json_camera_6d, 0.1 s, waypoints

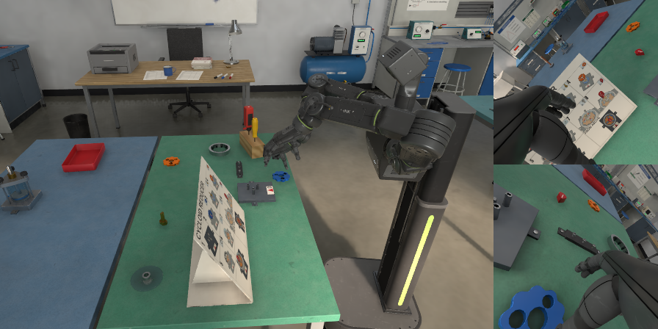R 137 7 1559, -1 86 51, -95 -17 27, 81, tips 13 -11 103, 20 89 104, 5 90 105, -9 34 56, -18 32 51. L 113 -25 1066, 0 86 51, 99 5 -9, 81, tips 13 10 103, 18 -89 104, 3 -90 105, -11 -90 102, -24 -88 86. Base. Camera 854, 0 -86 -51
{"right": {"position": [0.137, 0.007, 1.559], "rotation": [-0.321, 0.484, -0.814, -0.947, -0.170, 0.272], "gripper": 0.081, "thumb": [0.013, -0.011, 0.103], "index": [0.020, 0.089, 0.104], "middle": [0.005, 0.090, 0.105], "ring": [-0.009, 0.034, 0.056], "little": [-0.018, 0.032, 0.051]}, "left": {"position": [0.113, -0.025, 1.066], "rotation": [0.108, -0.510, 0.853, 0.994, 0.054, -0.093], "gripper": 0.081, "thumb": [0.013, 0.010, 0.103], "index": [0.018, -0.089, 0.104], "middle": [0.003, -0.090, 0.105], "ring": [-0.011, -0.090, 0.102], "little": [-0.024, -0.088, 0.086]}, "base": [0.000, 0.000, 0.000]}

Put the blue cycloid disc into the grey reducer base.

{"right": {"position": [0.158, 0.019, 1.539], "rotation": [-0.327, 0.483, -0.812, -0.945, -0.173, 0.278], "gripper": 0.081, "thumb": [0.013, -0.010, 0.103], "index": [0.020, 0.089, 0.104], "middle": [0.005, 0.090, 0.105], "ring": [-0.009, 0.033, 0.056], "little": [-0.018, 0.032, 0.051]}, "left": {"position": [0.113, -0.025, 1.066], "rotation": [0.107, -0.511, 0.853, 0.994, 0.055, -0.092], "gripper": 0.081, "thumb": [0.013, 0.010, 0.103], "index": [0.018, -0.089, 0.104], "middle": [0.003, -0.090, 0.105], "ring": [-0.011, -0.090, 0.102], "little": [-0.024, -0.088, 0.086]}, "base": [0.000, 0.000, 0.000]}
